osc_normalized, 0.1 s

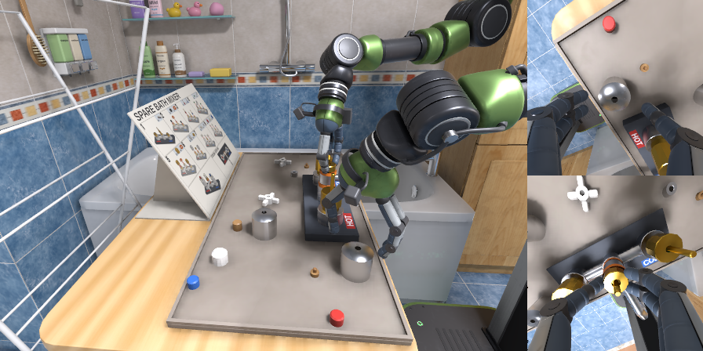R 530 -5 129, -4 -7 -100, -35 -93 8, 26, tips 0 -22 144, 12 20 146, -12 21 146. L 495 222 92, 0 0 -100, 85 -53 0, 74, tips 0 46 145, 12 -45 146, -12 -45 147. Base. Camera 606 650 406, 11 -90 -43, -99 -11 -3

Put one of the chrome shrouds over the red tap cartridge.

[0.000, 0.000, 0.000, -0.001, -0.005, -0.204, 0.82, 0.000, 0.000, 0.000, 0.000, 0.000, 0.000, 0.000, 0.000, 0.000, 0.000, 0.000, 0.000, 0.000, 0.000, 0.000, -0.17, 0.000, 0.000, 0.000, 0.000, 0.000, 0.000, 0.000, 0.000, 0.000, 0.000, 0.000, 0.000]
